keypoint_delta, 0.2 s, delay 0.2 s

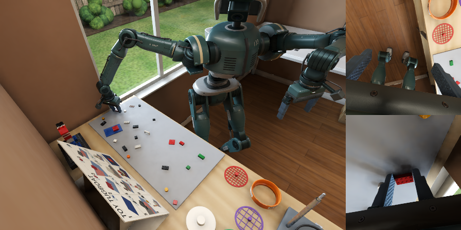R -386 773 889, 7 98 20, -93 0 35, 35. L 433 486 518, 0 100 0, -96 0 -28, 110. Base. Camera 797, -3 68 73, 100 4 0

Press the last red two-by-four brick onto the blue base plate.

R500495500506500498493500503 L500500500 B500500500
